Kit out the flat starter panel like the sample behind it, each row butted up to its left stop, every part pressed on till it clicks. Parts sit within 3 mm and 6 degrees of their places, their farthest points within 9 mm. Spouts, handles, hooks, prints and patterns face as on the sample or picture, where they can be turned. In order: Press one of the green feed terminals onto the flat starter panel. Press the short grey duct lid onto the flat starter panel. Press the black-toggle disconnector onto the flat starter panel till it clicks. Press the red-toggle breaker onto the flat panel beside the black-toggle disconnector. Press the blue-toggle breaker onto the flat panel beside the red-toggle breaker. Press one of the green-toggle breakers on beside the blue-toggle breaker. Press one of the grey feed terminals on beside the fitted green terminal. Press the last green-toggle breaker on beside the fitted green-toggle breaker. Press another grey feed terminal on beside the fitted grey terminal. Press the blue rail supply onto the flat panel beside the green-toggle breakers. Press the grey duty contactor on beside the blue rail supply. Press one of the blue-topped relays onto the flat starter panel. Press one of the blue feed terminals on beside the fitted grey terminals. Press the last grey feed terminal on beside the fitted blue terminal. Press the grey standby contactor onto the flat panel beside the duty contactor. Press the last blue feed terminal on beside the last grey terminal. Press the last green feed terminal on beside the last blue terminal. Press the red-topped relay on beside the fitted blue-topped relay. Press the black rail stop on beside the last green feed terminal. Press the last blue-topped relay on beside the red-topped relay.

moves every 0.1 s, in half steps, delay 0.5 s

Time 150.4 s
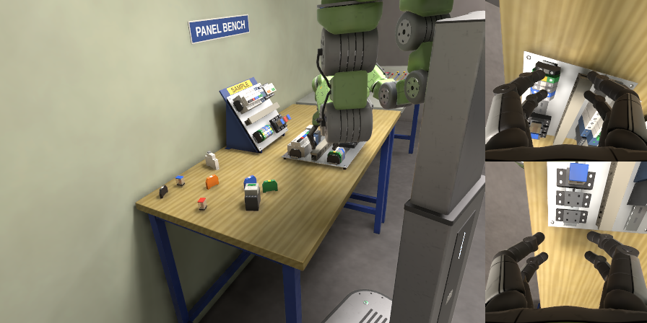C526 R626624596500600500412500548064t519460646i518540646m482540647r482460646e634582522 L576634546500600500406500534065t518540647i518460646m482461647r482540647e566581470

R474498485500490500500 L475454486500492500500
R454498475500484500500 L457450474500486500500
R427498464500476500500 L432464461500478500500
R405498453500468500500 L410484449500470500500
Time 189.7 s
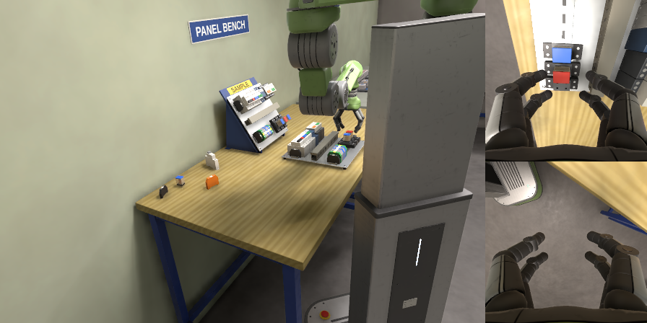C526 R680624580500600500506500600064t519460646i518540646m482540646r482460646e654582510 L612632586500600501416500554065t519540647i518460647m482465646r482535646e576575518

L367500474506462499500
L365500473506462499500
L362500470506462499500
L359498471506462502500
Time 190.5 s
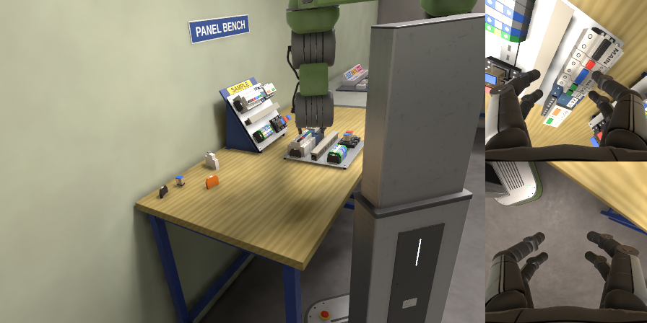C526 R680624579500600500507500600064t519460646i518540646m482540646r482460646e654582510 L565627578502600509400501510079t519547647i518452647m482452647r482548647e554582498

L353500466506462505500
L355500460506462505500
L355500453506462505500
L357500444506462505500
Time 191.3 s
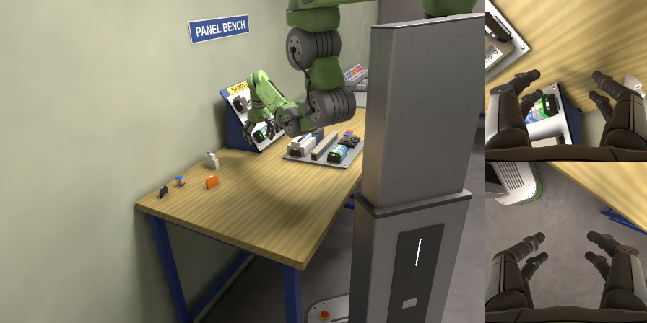C526 R680624579500600500506500600064t519460646i518540646m482540646r482460646e654582510 L506627566493598517409501459079t519547647i518452647m482452647r482548647e542585487

L355498427502462507500
L356500425502462507500
L354504424504462508500
L355516420504462508500
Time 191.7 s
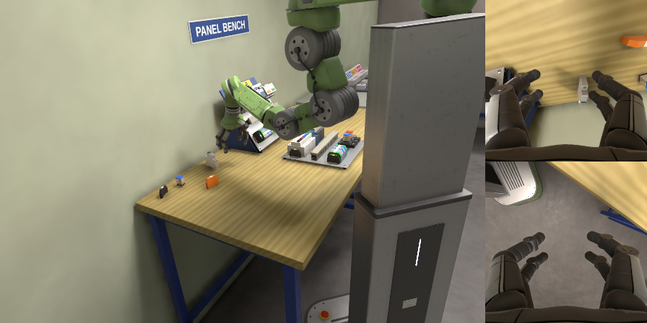C526 R679624579500600500506500600064t519460646i518540646m482540646r482460646e654582510 L477627553486597518423501436079t519547647i518452647m482452647r482548647e536585485

L358528419503462510500
L368540422501464508500
R501500498 L380546426501468508500
L405544440501474508500
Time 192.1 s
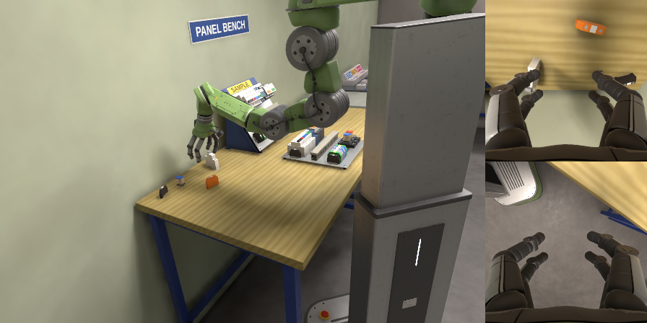C526 R679624579500600500506500600064t519460646i518540646m482540646r482460646e654582510 L447627539479596516442501418079t519547647i518452647m482452647r482548647e525584487

L431538455500480507500
L461524473501488506500
L482510487
L496502495
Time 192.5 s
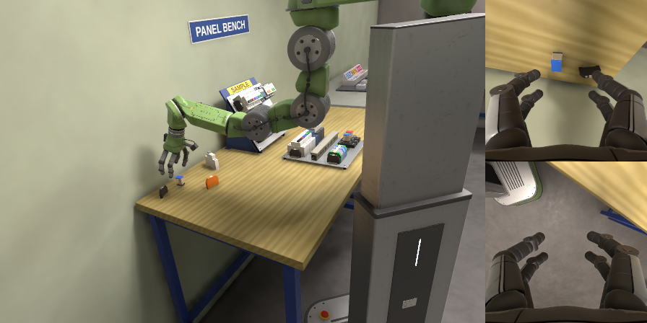C526 R679624579500600500506500600064t519460646i518540646m482540646r482460646e654582510 L419634523471595511465500406079t519547647i518452647m482452647r482548647e510583486

hold
hold
hold
hold
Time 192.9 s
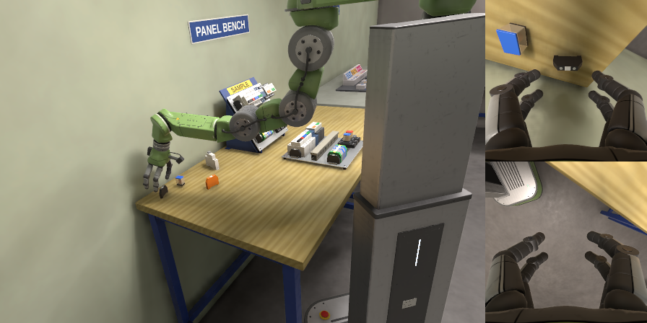C526 R679624579500600500506500600064t519460646i518540646m482540646r482460646e654582510 L406641515468594508476500403079t519547647i518452647m482452647r482548647e500582486

hold
L503498500
L506498499
hold
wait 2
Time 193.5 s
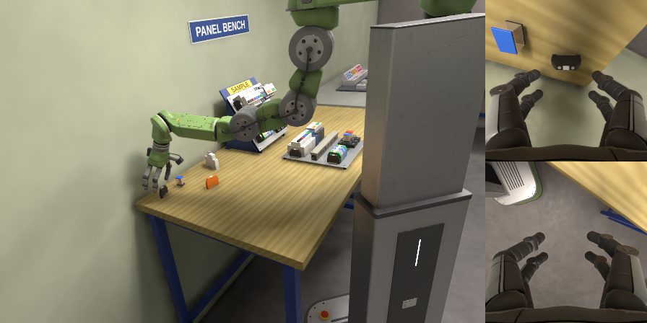C526 R679624579500600500506500600064t519460646i518540646m482540646r482460646e654582510 L406641515467594508476500403079t519547647i518452647m482452647r482548647e500582485

L503524500t499495500i500504500m500505500r500496500
L506546499t499489500i500510500m500511500r500490500
L508546499t500488500i500512500m500512500r500488500
L504524498t500489500i500512500m500512500r500488500
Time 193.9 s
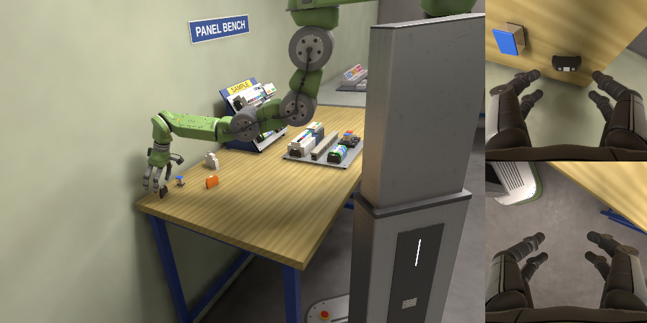C526 R679624579500600500506500600064t519460646i518540646m482540646r482460646e654582510 L406641515467594508476500403079t519547647i518452647m482452647r482548647e500582485

L501510498t500488500i500512500m500512500r500488500
L501502498t500488500i500512500m500512500r500488500
Lt500500499i500500499m500512500r500487500
Lt500491497i500515496m500511497r500489497
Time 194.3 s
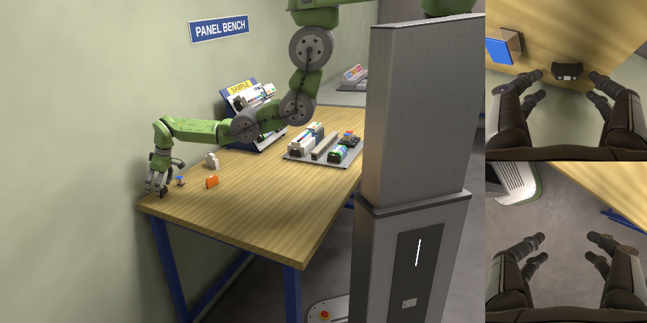C526 R679624579500600500506500600064t519460646i518540646m482540646r482460646e654582510 L407647515467594508476500403066t518540647i518458647m482459647r482542647e500583486

Lt500472490i500540484m500532485r500468485
L501496498t500457479i500557467m500546468r500454468
L503484500t500454474i500560460m500540468r500459468
L504466501t500452473i500563458m500533476r500466475
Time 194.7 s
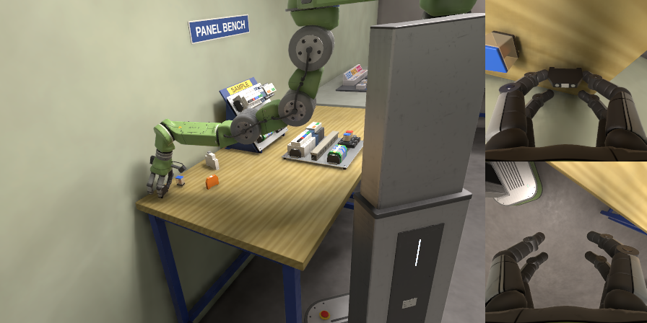C526 R679624579500600500506500600064t519460646i518540646m482540646r482460646e654582510 L407650515467594508476500403048t518530648i518466648m482473647r482527647e500584486

L514434508500504500500m500532477r500467476
L529408517500510500500t500454474
L557396538500518500500m500533475r500467474
L582404557500526500500
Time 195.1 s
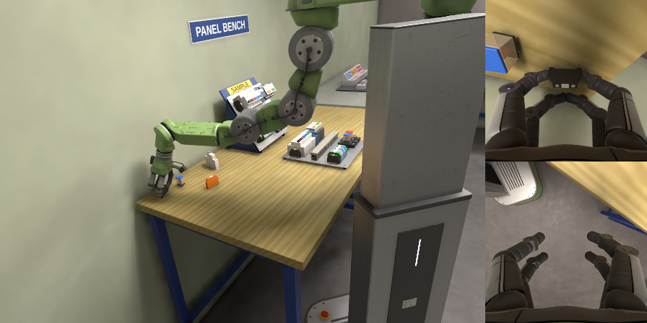C526 R679624579500600500506500600064t519460646i518540646m482540646r482460646e654582510 L407650515467594508476500403045t518528646i518468646m482496638r482505638e501584486

L610432576498534499500
L629466588500542497500
L640488594500546497500
L643496593501546498500
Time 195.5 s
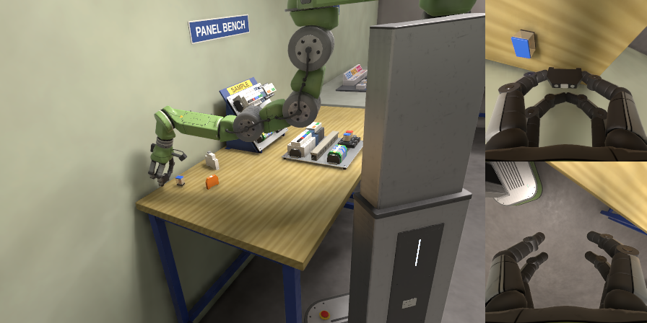C526 R679624579500600500506500600064t519460646i518540646m482540646r482460646e654582510 L410636518467594510472500404044t518528646i518467646m482496639r482505639e503582485

L647500591501546498500
L649500591500546497500
L651500589500546497500
L652500588500546497500
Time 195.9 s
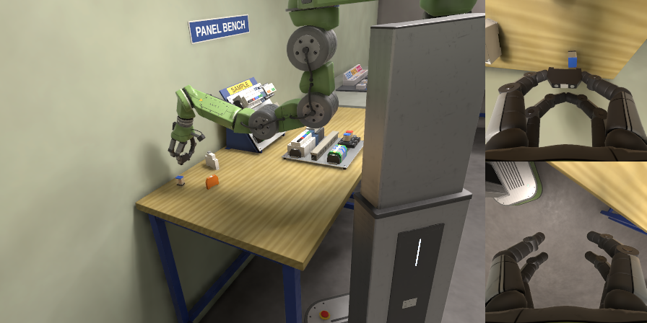C526 R679624579500600500507500600064t519460646i518540646m482540646r482460646e654582510 L433624534470594517449499414044t518528646i518467646m482496639r482505639e516583487

L654500585500548497500
L655500583501548498500
L657500577501548498500
L659500571500546497500
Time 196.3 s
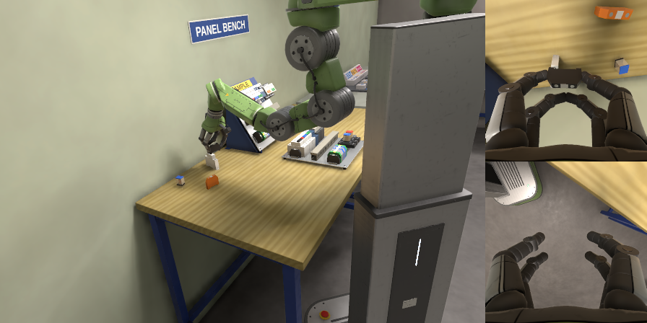C526 R679624579500600500506500600064t519460646i518540646m482540646r482460646e654582510 L463624553477594525425499434044t518528646i518467646m482496639r482505639e530585486

L664500562500546497500
L668500550501546496500
L671500530502548497500
L672498508501548498500
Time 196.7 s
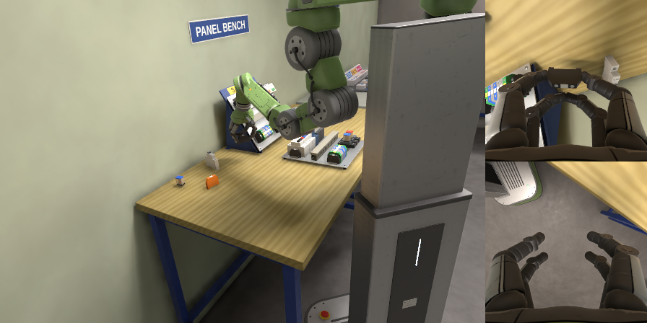C526 R679624579500600500506500600064t519460646i518540646m482540646r482460646e654582510 L494624570486594531408499461044t518528646i518467646m482496639r482505639e539586486

L673500481500548497500
L671498460500546497500
L667500446500546497500
L662500442500546497500
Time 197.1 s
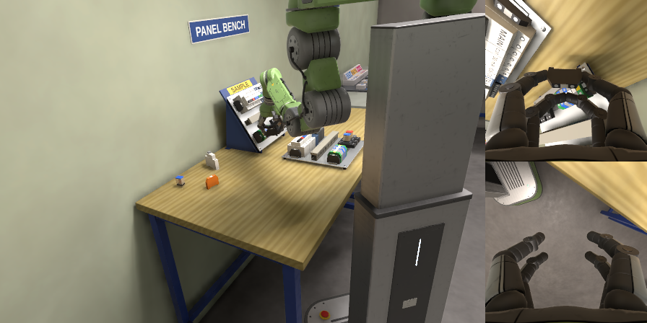C526 R680624580500600500506500600064t519460646i518540646m482540646r482460646e654582510 L528624582497594533400499492044t518528646i518467646m482496639r482505639e544586488

L651502444500544497500
L634506449498538499500
L603522460498530499500
L570538471500522497500
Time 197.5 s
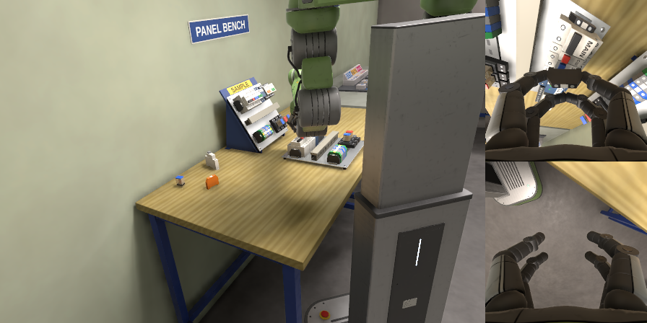C526 R680624579500600500506500600064t519460646i518540646m482540646r482460646e654582510 L563624578507594532403499524044t518528646i518467646m482496639r482505639e550586484

L539540482500512497500
L517530488500506497500
L505516494
hold
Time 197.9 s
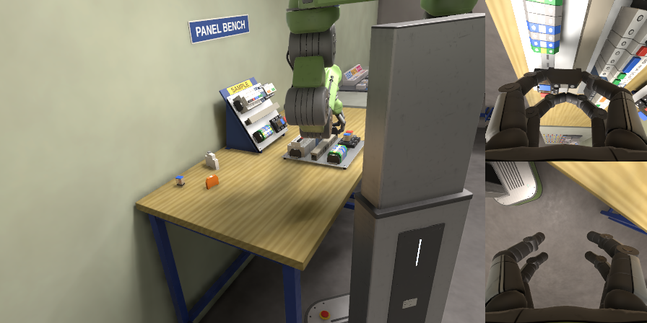C526 R680624579500600500506500600064t519460646i518540646m482540646r482460646e654582510 L592625567515594529413499550044t518528646i518467646m482496639r482505639e553586480

hold
hold
hold
hold
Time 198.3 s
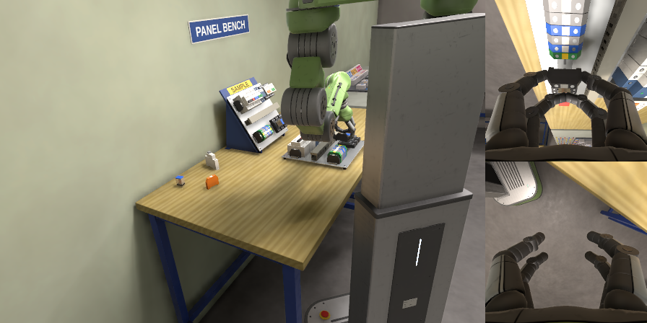C526 R680624580500600500506500600064t519460646i518540646m482540646r482460646e654582510 L600632564518594527417500556044t518528646i518467646m482496639r482505639e554588479

hold
L497500498
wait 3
L496500495
L493504492
L492522494
L495540496
L498550499
L500550497
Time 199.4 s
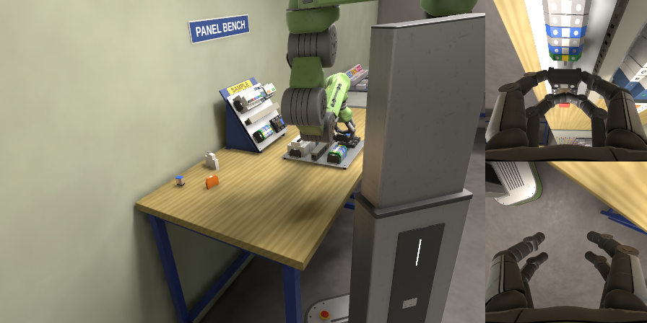C526 R680624579500600500506500600064t519460646i518540646m482540646r482460646e654582510 L600633564519594527417500556044t518528646i518467646m482496639r482505639e554589479

L498538496
L496524495i499564457
L496518495
L498520496i499563458
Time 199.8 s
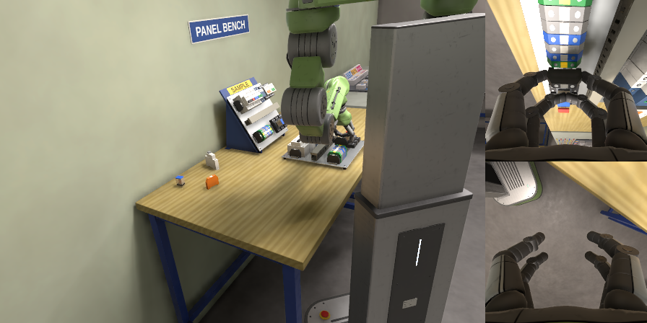C526 R680624579500600500506500600064t519460646i518540646m482540646r482460646e654582510 L599637563519594527417500556044t518528646i518467646m482496639r482505639e553590478

L497522498
L495528496
L495528496
hold
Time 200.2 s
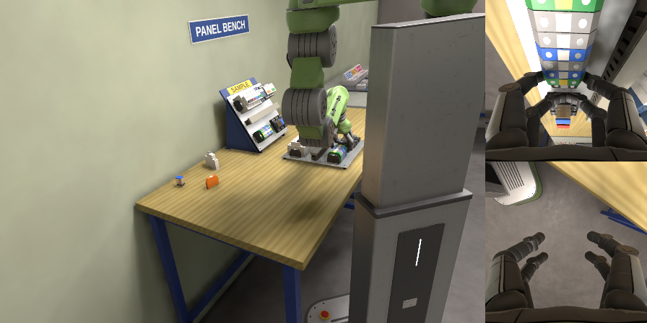C526 R680624580500600500506500600064t519460646i518540646m482540646r482460646e654582510 L599645563519594527417500556044t518528646i518467646m482496639r482505639e552592477

hold
L498512496t500475491i500539487m500519489r500481489
L498498496t500501500i500501501m500501500r500499500
L498498496t500501500i500500501m500499500r500501500
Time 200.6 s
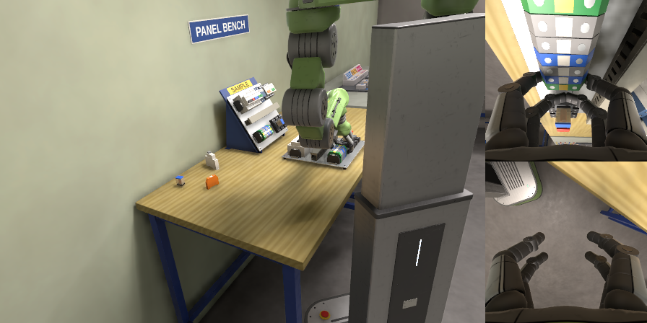C526 R680624579500600500506500600064t519460646i518540646m482540646r482460646e654582510 L599647563519594528417500556044t518527645i518466646m482496639r482505639e552593477

Lt500501500i500499500
Lt500501500m500499500r500501500
L498496496t500502500i500499500m500499500r500501500
L500486497t500510501i500493500m500484504r500516504
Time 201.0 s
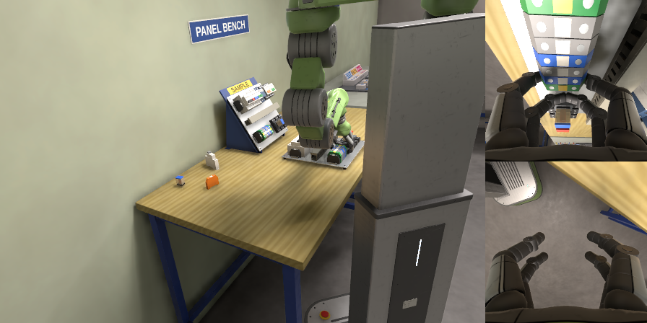C526 R680624579500600500506500600064t519460646i518540646m482540646r482460646e654582510 L598646563519594527417500556045t518526645i518466645m482496639r482505639e552593477

L498468499t501516501i500487500m500472506r500527505
L496438499t501511501i500490500m500473505r500526505
L487414500t501503500i500497500m500482503r500518503
L471416505499500502500t500497500i500503500m500491501r500509501
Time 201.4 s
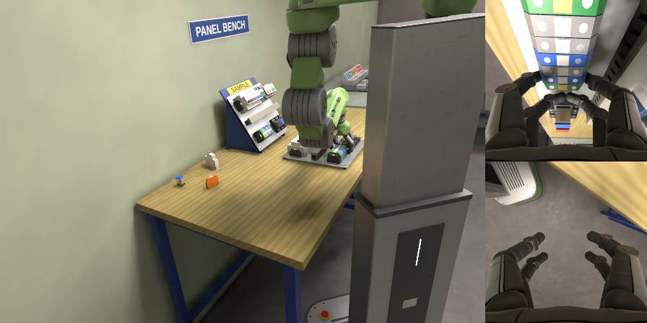C526 R680624580500600500506500600064t519460646i518540646m482540646r482460646e654582510 L598646563519594527417500556050t518529645i518463646m482493640r482508640e552593477

L448436513498498503500i500505500r500505500
L415466519495498504500i500505500m500497500
L391486525495496504500i500505500
L371496530494496505500
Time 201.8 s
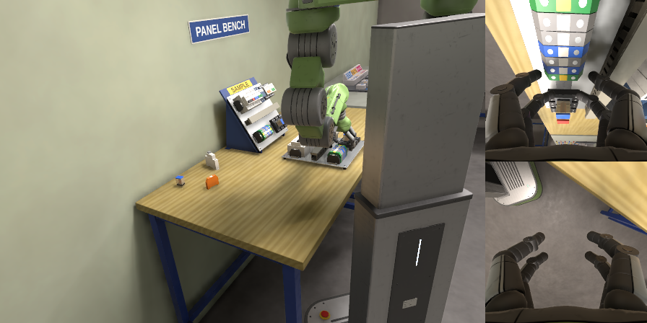C526 R680624579500600500507500600064t519460646i518540646m482540646r482460646e654582510 L598640563519594527417500556074t518543646i518453646m482470645r482530645e552591477

L362498533494496505500
L357500532494496505500
L357500527494496505500
L355498505494494505500
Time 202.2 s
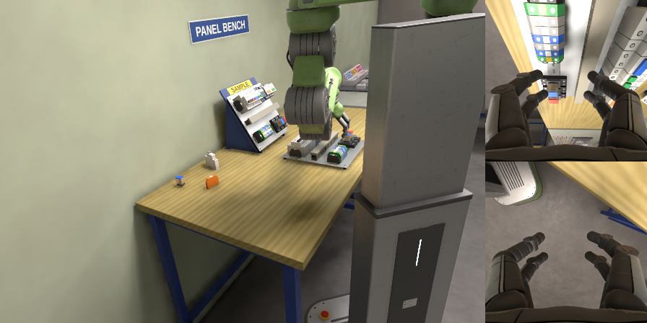C526 R680624579500600500506500600064t519460646i518540646m482540646r482460646e654582510 L588627565517595526417500556068t518540646i518456646m482461646r482539646e552587479

L353498481492494507500
L353498461494496508500
L354498451494496508500
L354500447494496505500
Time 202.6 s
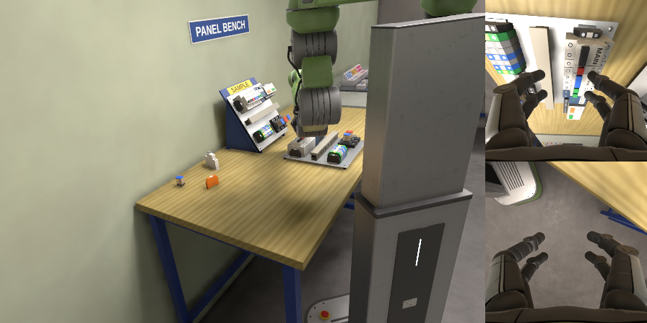C526 R680624579500600500506500600064t519460646i518540646m482540646r482460646e654582510 L561627572515596522416501554065t518540646i518459646m482460646r482540646e549585484

L356500448494494505500
L356500448492494507500
L357500447492496507500
L356498445491496506500
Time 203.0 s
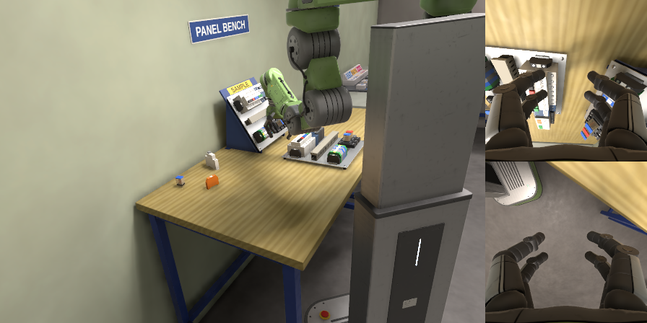C526 R680624580500600500506500600064t519460646i518540646m482540646r482460646e654582510 L531626571511598517414501551065t518540646i518460646m482460646r482540646e544584487

L356498445492496507500
L357500447492496507500
Re500498500 L357502447492494507500e423496522
L357510447492494507500
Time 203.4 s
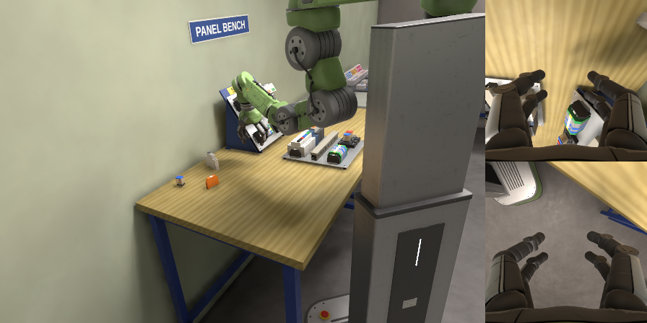C526 R680624579500600500506500600064t519460646i518540646m482540646r482460646e654582510 L501626560508599514412501548065t518540646i518460646m482460646r482540646e536583489

L359520448492496507500
L366534451492496507500
L378544455492496507500
L402546463
